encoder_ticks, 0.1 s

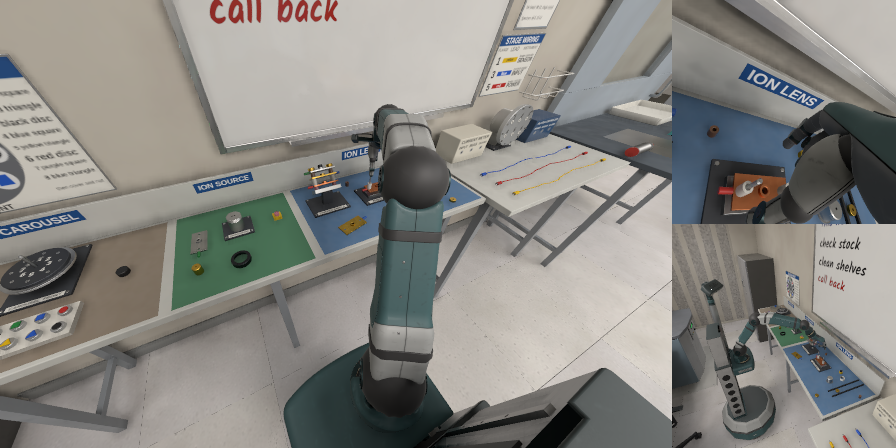R joints 32 26 75 41 3, 625 -328 138, 2 3 -100, 83 -56 0, 52, tips 16 0 124, 15 92 126, 6 43 74. Torso joints 460. Base. Head -27 44. Camera 14 135 566, 64 -33 -69, -46 -89 0
2408,2347,2905,2519,2082,52,16,0,124,15,92,126,6,43,74,460,0,0,2048,1739,2547

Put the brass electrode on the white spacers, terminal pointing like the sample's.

2397,2285,2997,2483,2073,44,16,6,120,15,85,119,6,43,74,460,0,0,2048,1739,2547
